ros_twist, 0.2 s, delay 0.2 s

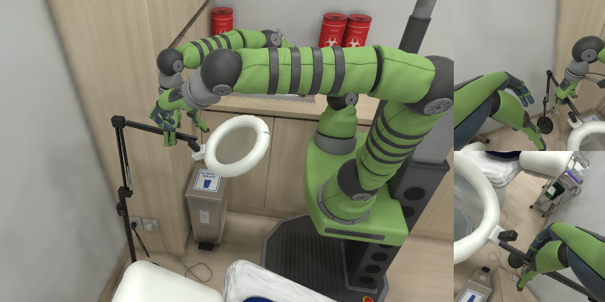R 637 135 1087, 9 -44 -89, 4 90 -44, 43, tips 15 10 147, 18 71 144, 5 67 143. L 532 344 1274, 2 -38 -92, -100 2 -3, 71, tips 15 8 145, 23 -77 144, 6 -78 144. Camera 325 947 1721, 13 -76 -64, -99 -17 0

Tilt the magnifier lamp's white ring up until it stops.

right_twist: {linear: {x: -0.088, y: 0.013, z: 0.149}, angular: {x: 0.21, y: -0.14, z: 0.58}}
right_gripper: {position: 0.080}
right_thumb: {thumb_x: 0.000, thumb_y: -0.002, thumb_z: -0.002}
right_index: {index_x: 0.009, index_y: 0.011, index_z: 0.000}
right_middle: {middle_x: -0.002, middle_y: 0.021, middle_z: 0.001}
left_twist: {linear: {x: 0.113, y: -0.038, z: -0.180}, angular: {x: -0.41, y: -0.03, z: 0.08}}
left_gripper: {position: 0.037}
left_thumb: {thumb_x: 0.000, thumb_y: -0.044, thumb_z: 0.006}
left_index: {index_x: 0.000, index_y: 0.038, index_z: 0.000}
left_middle: {middle_x: 0.000, middle_y: 0.038, middle_z: 0.000}
